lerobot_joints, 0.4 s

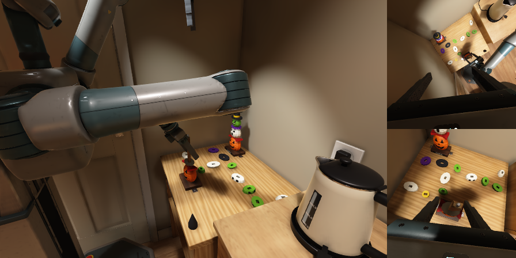R joints 95 12 -110 128 -127 85 116, 517 14 160, 51 4 -86, 11 -99 1, 79. L joints 152 -16 147 48 33 109 140, 612 181 713, 6 -3 -100, -48 -88 0, 128. Torso joints 713. Base. Camera 253 -659 577, 36 85 -38, 92 -40 -3
{"right_j1.pos": 95.1, "right_j2.pos": 11.8, "right_j3.pos": -110.3, "right_j4.pos": 127.8, "right_j5.pos": -126.5, "right_j6.pos": 84.7, "right_j7.pos": 115.9, "right_grip.pos": 61, "left_j1.pos": 151.7, "left_j2.pos": -16.1, "left_j3.pos": 146.7, "left_j4.pos": 48.0, "left_j5.pos": 32.9, "left_j6.pos": 108.6, "left_j7.pos": 139.5, "left_grip.pos": 100, "t1.pos": 712.7, "forward.pos": 0.0, "left.pos": 0.0, "turn_left.pos": 0.0}

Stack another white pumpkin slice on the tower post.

{"right_j1.pos": 104.4, "right_j2.pos": 16.9, "right_j3.pos": -111.5, "right_j4.pos": 113.4, "right_j5.pos": -103.3, "right_j6.pos": 57.7, "right_j7.pos": 61.0, "right_grip.pos": 67, "left_j1.pos": 151.7, "left_j2.pos": -16.0, "left_j3.pos": 146.7, "left_j4.pos": 47.8, "left_j5.pos": 32.9, "left_j6.pos": 108.6, "left_j7.pos": 139.6, "left_grip.pos": 100, "t1.pos": 712.4, "forward.pos": -0.2, "left.pos": 0.0, "turn_left.pos": 0.0}
